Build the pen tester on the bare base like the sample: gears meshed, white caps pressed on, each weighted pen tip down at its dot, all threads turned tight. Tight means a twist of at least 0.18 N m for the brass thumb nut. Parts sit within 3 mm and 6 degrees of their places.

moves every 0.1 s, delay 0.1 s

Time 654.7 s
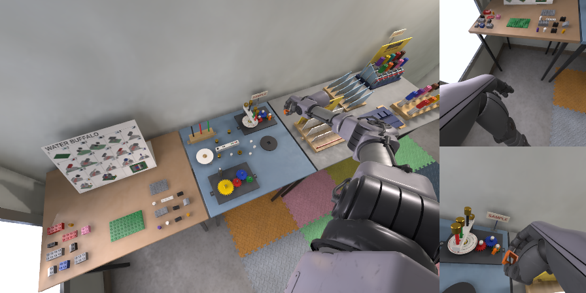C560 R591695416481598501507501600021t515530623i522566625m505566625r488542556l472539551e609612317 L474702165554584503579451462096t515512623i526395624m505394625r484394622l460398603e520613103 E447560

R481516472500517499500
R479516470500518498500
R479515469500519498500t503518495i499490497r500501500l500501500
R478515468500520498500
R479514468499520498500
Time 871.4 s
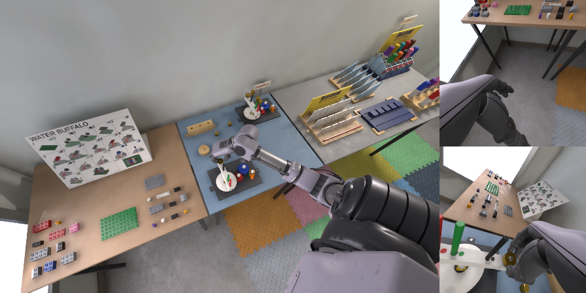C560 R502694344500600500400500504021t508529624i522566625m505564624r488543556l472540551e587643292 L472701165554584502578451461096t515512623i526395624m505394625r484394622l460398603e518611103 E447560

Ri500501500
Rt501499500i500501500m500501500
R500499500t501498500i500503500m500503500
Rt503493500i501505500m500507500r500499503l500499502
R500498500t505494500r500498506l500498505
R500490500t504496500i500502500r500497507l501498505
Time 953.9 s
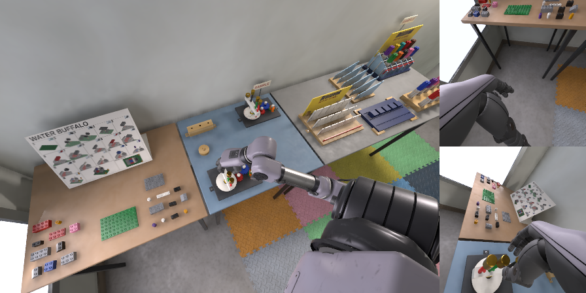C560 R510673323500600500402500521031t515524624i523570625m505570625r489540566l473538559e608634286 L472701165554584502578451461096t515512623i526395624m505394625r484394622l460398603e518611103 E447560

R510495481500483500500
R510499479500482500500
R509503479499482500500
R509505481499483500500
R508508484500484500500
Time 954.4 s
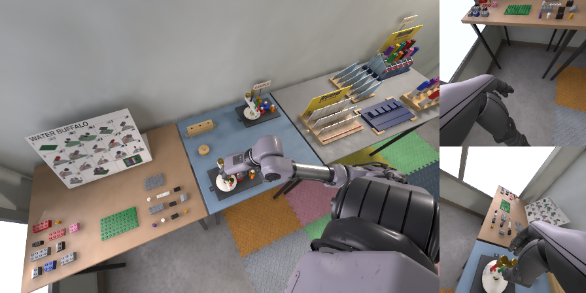C560 R515672313500600500400500491031t515524624i523570625m505570625r489540566l473538559e617622294 L472701165554584502578451461096t515512623i526395624m505394625r484394622l460398603e518611103 E447560

R506507488500487500500
R503505493499493500500
hold
hold
R500500500500500500500
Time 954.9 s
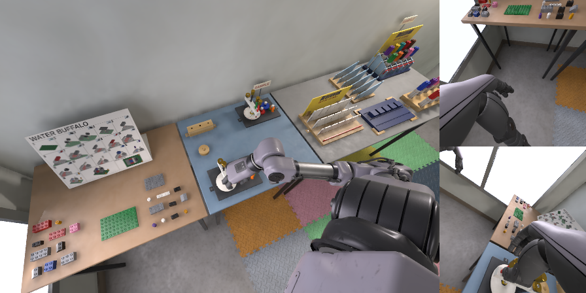C560 R517674309500600500403500476031t515524624i523570625m505570625r489540566l473538559e617621294 L472701165554584502578451461096t515512623i526395624m505394625r484394622l460398603e518611103 E447560

R500501500
R500504500
R500508500
R500510499
R500509499500499501500
R500506500
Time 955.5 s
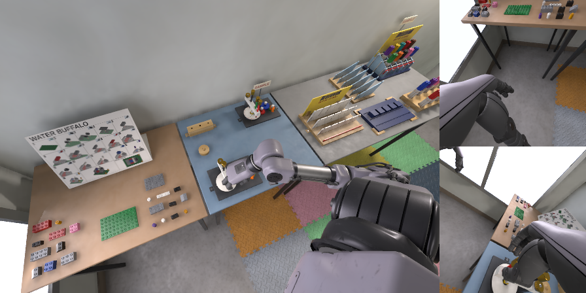C560 R517677308500600500403500476031t515524624i523570625m505570625r489540566l473538559e616625290 L472701165554584502578451461096t515512623i526395624m505394625r484394622l460398603e518611103 E447560

R501503501500500500500
hold
hold
R501499501
R501499502
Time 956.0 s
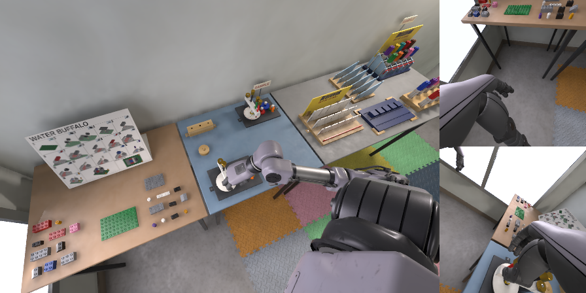C560 R517678309500600500403500476031t515524624i523570625m505570625r489540566l473538559e616625290 L472701165554584502578451461096t515512623i526395624m505394625r484394622l460398603e518611103 E447560

R501500503
R501501502
R501500502
R501500502
hold
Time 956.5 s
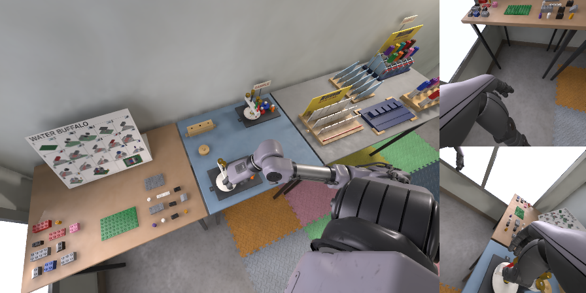C560 R518678310500600500403500476031t515524624i523570625m505570625r489540566l473538559e617623292 L472701165554584502578451461096t515512623i526395624m505394625r484394622l460398603e518611103 E447560

hold
hold
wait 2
R499499499
R499498498
R499495497t500498500i500502500m500502500
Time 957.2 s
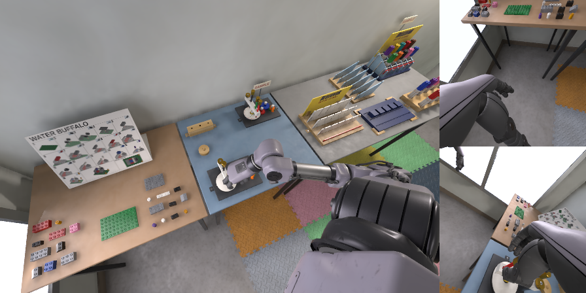C560 R518678310500600500403500476031t515524624i523570625m505570625r489540566l473538559e617623292 L472701165554584502578451461096t515512623i526395624m505394625r484394622l460398603e518611103 E447560

R499488499t500494500i501506500m500506500
R498482501t500491500i501509500m500509500
R493482506t500489500i501510500m500510500
R489484508t500491500i501508500m500509500
R485488510
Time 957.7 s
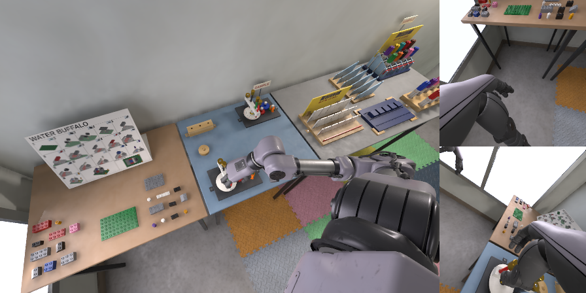C560 R516671311500600500403500476052t515513624i524581625m505581625r489540566l473538559e617618300 L473701165554584502578451461096t515512623i526395624m505394625r484394622l460398603e518611103 E447560

R485490512
R484491512i500501500
R484492512
R483493512
R483493513
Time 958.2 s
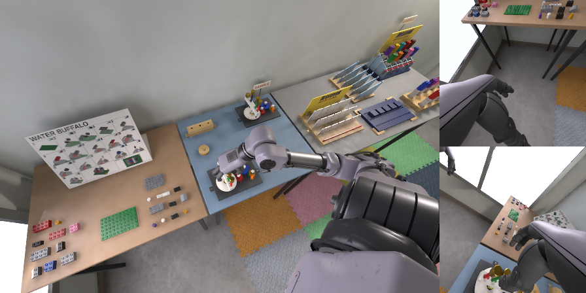C560 R508666316500600500403500476060t515509624i524584625m505584625r489540566l473538559e606628300 L472701165554584502578451461096t515512623i526395624m505394625r484394622l460398603e518611103 E447560

R483494513
R483496513
R483499513
R485501511
R491501507
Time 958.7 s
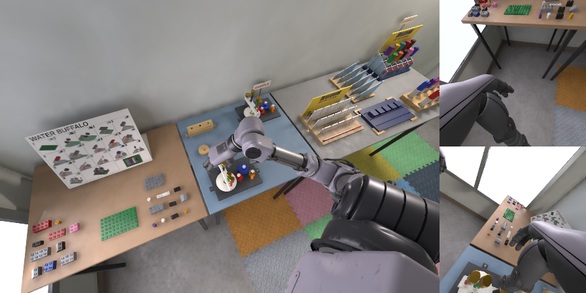C560 R499664323500600500403500475060t515509624i524584625m505584625r489540566l473538559e592638299 L472701165554584502578451461096t515512623i526395624m505394625r484394622l460398603e518611103 E447560

R496500503
hold
hold
R501511501
R503521502
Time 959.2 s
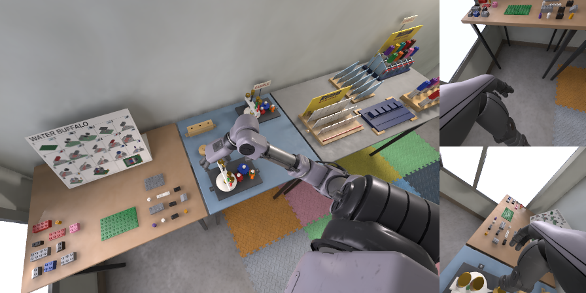C560 R497665324500600500403500475060t515509624i524584625m505584625r489540566l473538559e590639298 L472701165554584502578451461096t515512623i526395624m505394625r484394622l460398603e518611103 E447560

R503526501
R502525501
R500521502
R500516503
R500508502
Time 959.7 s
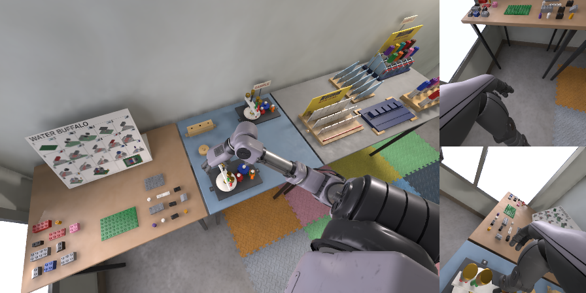C560 R498677325500600500403500476060t515509624i524584625m505584625r489540566l473538559e588643292 L472701165554584502578451461096t515512623i526395624m505394625r484394622l460398603e518611103 E447560

hold
R500500500
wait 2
R499500502
R498500504
R498500504
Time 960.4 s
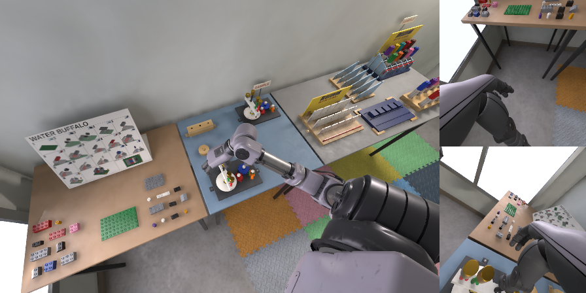C560 R498678326500600500403500476060t515509624i524584625m505584625r489540566l473538559e588643292 L472701165554584502578451461096t515512623i526395624m505394625r484394622l460398603e518611103 E447560

R499499503
R499500502
hold
hold
hold
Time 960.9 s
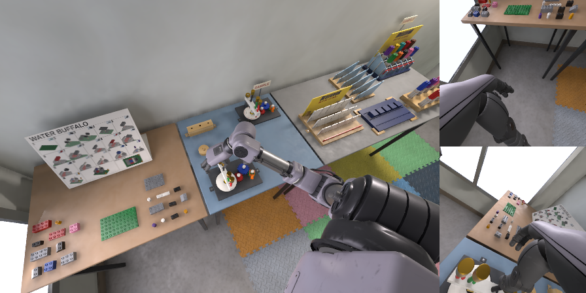C560 R497678327500600500403500476060t515509624i524584625m505584625r489540566l473538559e587643292 L472701165554584502578451461096t515512623i526395624m505394625r484394622l460398603e518611103 E447560

hold
R501500497
R503500494
R505500490
R505499490
R503500492
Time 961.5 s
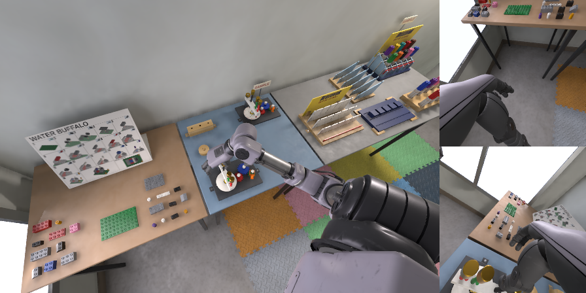C560 R499678325500600500403500476060t515509624i524584625m505584625r489540566l473538559e589643290 L472701165554584502578451461096t515512623i526395624m505394625r484394622l460398603e518611103 E447560

R502500495
R501500497
R501500498
hold
hold
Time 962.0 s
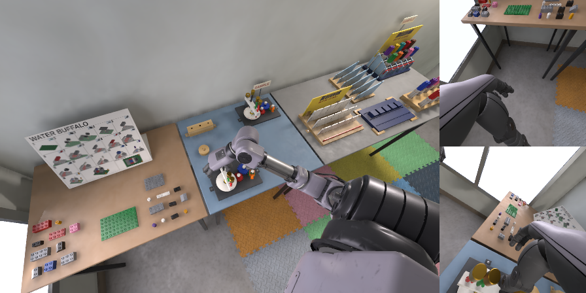C560 R500678322500600500403500476060t515509624i524584625m505584625r489540566l473538559e590643289 L472701165554584502578451461096t515512623i526395624m505394625r484394622l460398603e518611103 E447560

hold
hold
hold
hold
R500500499
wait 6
R500499501
R499497502
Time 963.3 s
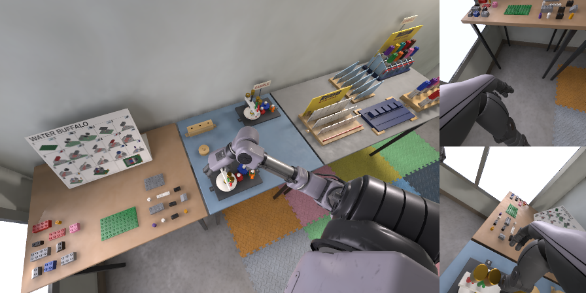C560 R500678322500600500403500476060t515509624i524584625m505584625r489540566l473538559e590643289 L472701165554584502578451461096t515512623i526395624m505394625r484394622l460398603e518611103 E447560

R497487504
R494475504
R488464501
R483460496
R481464493
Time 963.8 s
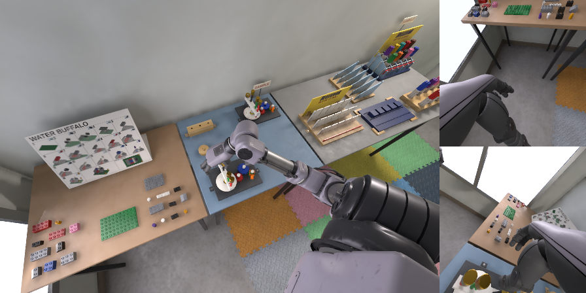C560 R496667323500600500403500476060t515509624i524584625m505584625r489540566l473538559e585643294 L473701165554584502578451461096t515512623i526395624m505394625r484394622l460398603e518611103 E447560

R484471494
R490482496
hold
hold
hold
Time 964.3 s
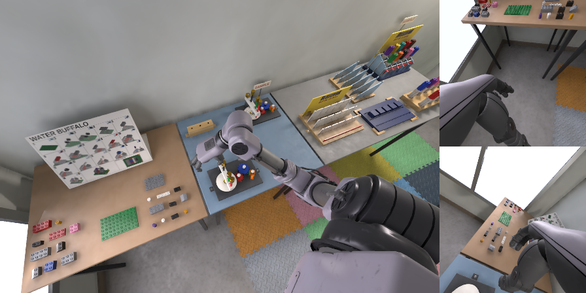C560 R491657321500600500403500476060t515509624i524584625m505584625r489540566l473538559e576646295 L472701165554584502578451461096t515512623i526395624m505394625r484394622l460398603e518611103 E447560

R502510511
R504521522
R506528530
R505530531
R504530526
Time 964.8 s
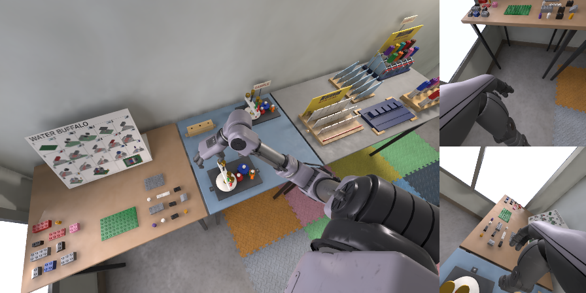C560 R492665330500600500403500475060t515509624i524584625m505584625r489540566l473538559e581642300 L472701165554584502578451461096t515512623i526395624m505394625r484394622l460398603e518611103 E447560

R504528519
R503525510
R501520504
R500512500
hold
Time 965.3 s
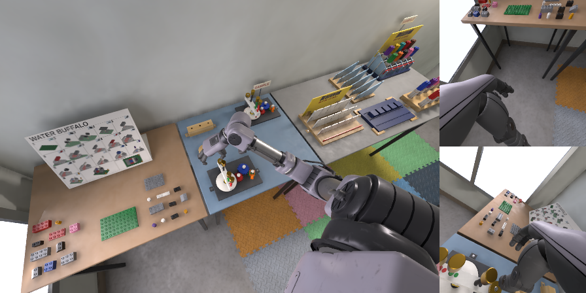C560 R494678337500600500403500475060t515509624i524584625m505584625r489540566l473538559e581643298 L472701165554584502578451461096t515512623i526395624m505394625r484394622l460398603e518611103 E447560

hold
hold
R500499499
R501500497
R501500497
R501500497
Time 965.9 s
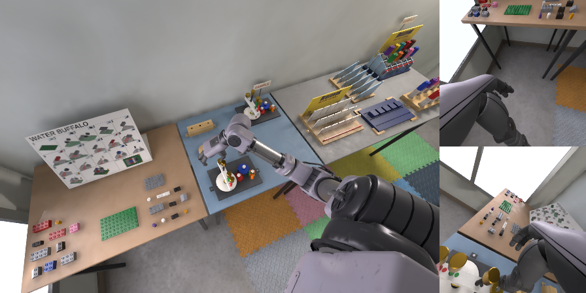C560 R494678336500600500403500476060t515509624i524584625m505584625r489540566l473538559e581643297 L472701165554584502578451461096t515512623i526395624m505394625r484394622l460398603e518611103 E447560

hold
hold
hold
R500500499
hold
hold
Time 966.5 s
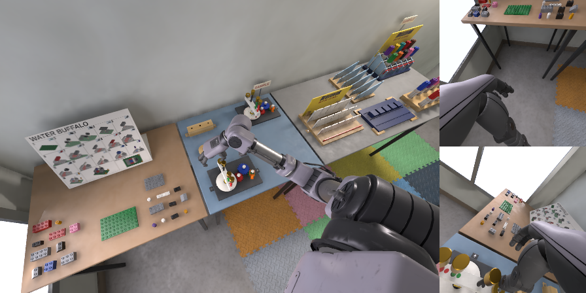C560 R494678335500600500403500476060t515509624i524584625m505584625r489540566l473538559e581643297 L472701165554584502578451461096t515512623i526395624m505394625r484394622l460398603e518611103 E447560

R501500499
hold
hold
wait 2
R499499501
R499497502
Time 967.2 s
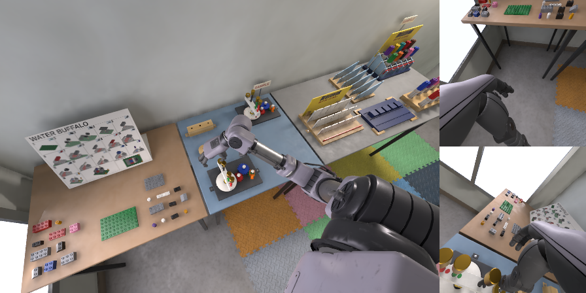C560 R494678335500600500403500476060t515509624i524584625m505584625r489540566l473538559e582643297 L472701165554584502578451461096t515512623i526395624m505394625r484394622l460398603e518611103 E447560

R498488503
R500480500
R506481486
R512489471
R513503469
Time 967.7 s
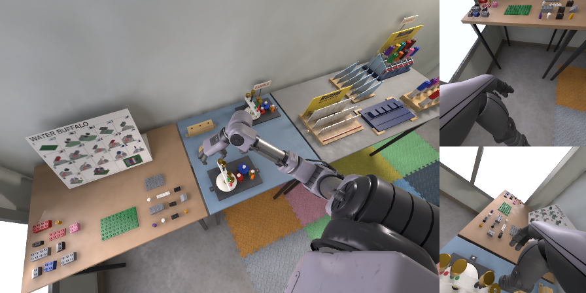C560 R495671332500600500403500476060t515509624i524584625m505584625r489540566l473538559e587641298 L472701165554584502578451461096t515512623i526395624m505394625r484394622l460398603e518611103 E447560

R510513478
R505518489
R502517495
R500511498
hold
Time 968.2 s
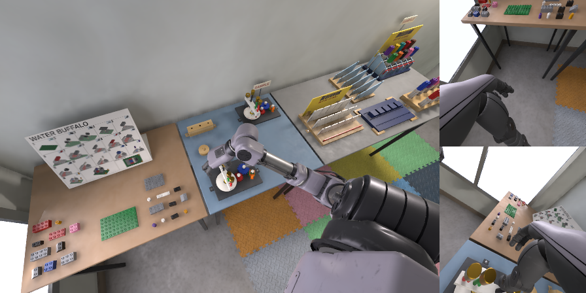C560 R499678324500600500403500476060t515509624i524584625m505584625r489540566l473538559e589643290 L472701165554584502578451461096t515512623i526395624m505394625r484394622l460398603e518611103 E447560

hold
hold
R501500499
R502500498
R502500497
R502500497
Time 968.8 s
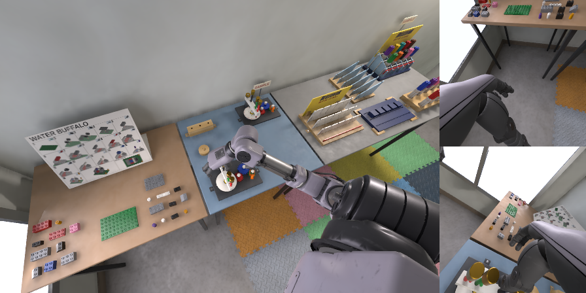C560 R499678323500600500403500476060t515509624i524584625m505584625r489540566l473538559e590643289 L472701165554584502578451461096t515512623i526395624m505394625r484394622l460398603e518611103 E447560

R501500497
R502500497
hold
hold
hold
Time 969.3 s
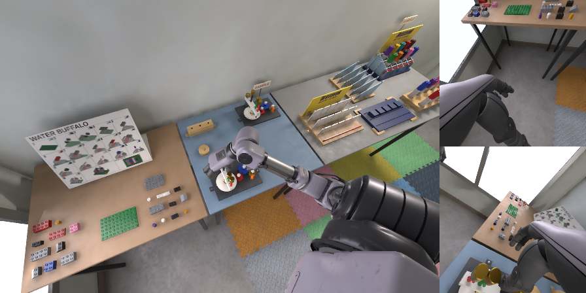C560 R500678322500600500403500476060t515509624i524584625m505584625r489540566l473538559e591643289 L472701165554584502578451461096t515512623i526395624m505394625r484394622l460398603e518611103 E447560

hold
hold
hold
hold
R500500499
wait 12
R500500501
R499499502
R498492504
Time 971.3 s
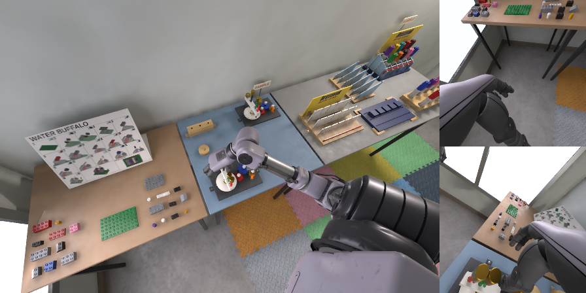C560 R500678322500600500403500476060t515509624i524584625m505584625r489540566l473538559e591643289 L472701165554584502578451461096t515512623i526395624m505394625r484394622l460398603e518611103 E447560

R497483506
R495472505
R493465501
R492466498
R492471498
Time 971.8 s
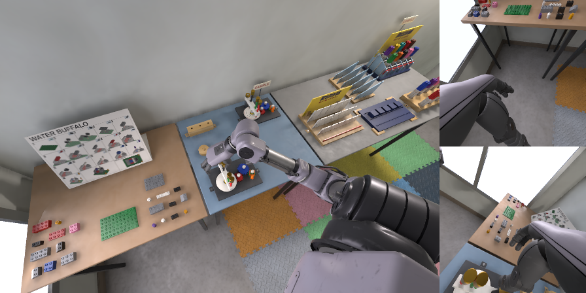C560 R498666324500600500403500476060t515509624i524584625m505584625r489540566l473538559e589640297 L472701165554584502578451461096t515512623i526395624m505394625r484394622l460398603e518611103 E447560

R494483499
hold
hold
hold
R500500500
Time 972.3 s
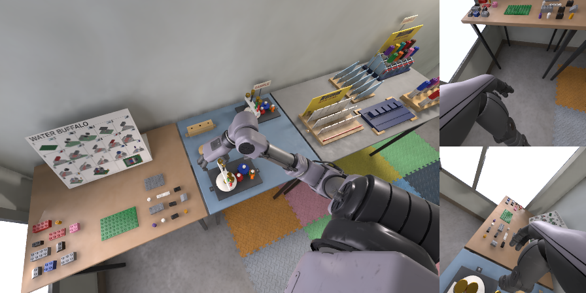C560 R496660323500600500403500476060t515509624i524584625m505584625r489540566l473538559e587640299 L472701165554584502578451461096t515512623i526395624m505394625r484394622l460398603e518611103 E447560

hold
hold
hold
hold
hold
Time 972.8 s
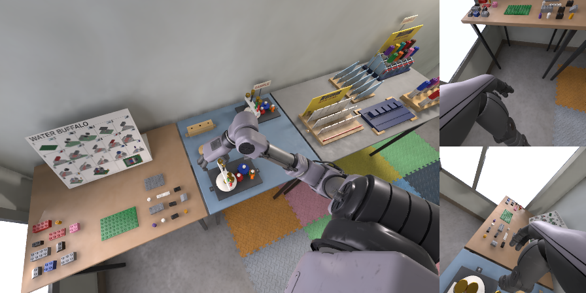C560 R496660323500600500403500476060t515509624i524584625m505584625r489540566l473538559e587640299 L472701165554584502578451461096t515512623i526395624m505394625r484394622l460398603e518611103 E447560

hold
hold
hold
hold
hold
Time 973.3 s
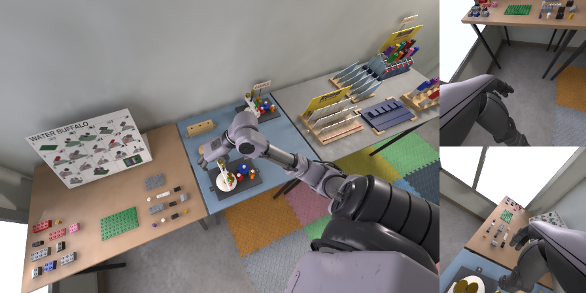C560 R496660323500600500403500476060t515509624i524584625m505584625r489540566l473538559e587640299 L472701165554584502578451461096t515512623i526395624m505394625r484394622l460398603e518611103 E447560

done
